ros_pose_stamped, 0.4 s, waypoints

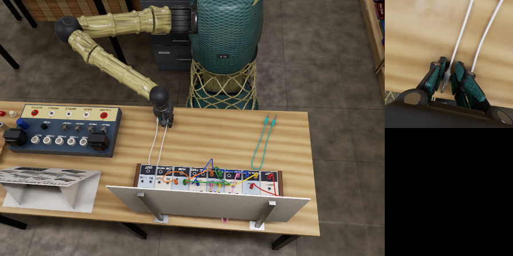R 530 -259 859, -2 0 -100, -11 -99 0, 23. Base. Camera 1233 19 2160, -46 -10 -88, -8 99 -7
pose: {position: {x: 0.5303, y: -0.2590, z: 0.8588}, orientation: {x: -0.999, y: 0.053, z: 0.010, w: 0.001}}
gripper: {position: 0.0235}
base: {forward: 0.0000, left: 0.0000, turn_left: 0.000}

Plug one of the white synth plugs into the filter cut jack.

pose: {position: {x: 0.5296, y: -0.2589, z: 0.8586}, orientation: {x: -0.999, y: 0.045, z: 0.009, w: 0.001}}
gripper: {position: 0.0000}
base: {forward: 0.0000, left: 0.0001, turn_left: 0.000}
